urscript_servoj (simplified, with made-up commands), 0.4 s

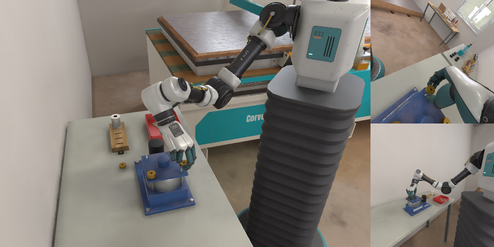R joints 31 23 89 59 -103 -58, 507 -276 163, 0 0 -100, 32 95 0, 17, tips 15 32 124, 25 64 125, 7 63 125, -10 42 56, -22 41 51. Torso joints 457. Base. Camera 1114 103 754, -72 -44 -53, -52 86 -1
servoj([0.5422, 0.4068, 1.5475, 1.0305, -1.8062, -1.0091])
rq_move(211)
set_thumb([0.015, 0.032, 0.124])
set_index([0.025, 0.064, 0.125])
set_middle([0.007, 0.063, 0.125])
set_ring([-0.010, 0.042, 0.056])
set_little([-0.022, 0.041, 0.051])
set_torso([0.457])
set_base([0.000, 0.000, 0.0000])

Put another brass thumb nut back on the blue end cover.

servoj([0.5576, 0.4140, 1.5086, 1.0367, -1.8091, -1.0511])
rq_move(250)
set_thumb([0.019, 0.064, 0.109])
set_index([0.021, 0.046, 0.118])
set_middle([0.006, 0.048, 0.118])
set_little([-0.021, 0.042, 0.051])
set_base([0.000, 0.000, -0.0002])
